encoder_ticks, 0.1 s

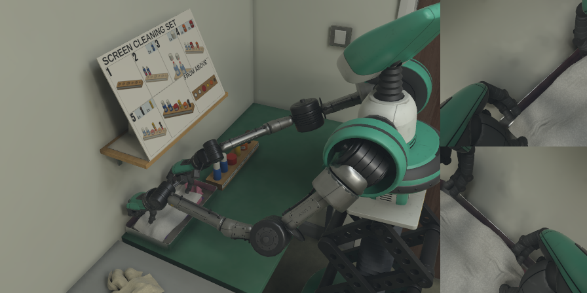R joints 73 -23 -82 24 29 -47 57, 638 175 56, 14 3 -99, 98 16 14, 34, tips 15 22 124, 24 72 125, 6 72 125, -10 40 66, -22 39 59. L joints 40 32 -14 68 45 -54 -14, 659 350 63, 15 -4 -99, -97 18 -15, 32, tips 15 -24 125, 23 -70 125, 6 -70 126, -10 -40 66, -22 -39 60. Torso joints 281. Base. Camera -90 1070 1029, 43 -70 -57, -87 -49 -5
2883,1789,1118,2323,2382,1517,2698,34,15,22,124,24,72,125,6,72,125,-10,40,66,-22,39,59,2508,2413,1886,2816,2561,1429,1891,32,15,-24,125,23,-70,125,6,-70,126,-10,-40,66,-22,-39,60,281,0,0,2048

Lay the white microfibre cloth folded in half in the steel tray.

2891,1781,1100,2305,2405,1526,2696,45,15,14,124,24,79,125,6,79,125,-10,40,66,-22,39,60,2511,2412,1885,2812,2562,1428,1889,42,15,-16,125,23,-77,125,6,-78,126,-10,-40,66,-21,-39,59,281,0,0,2048
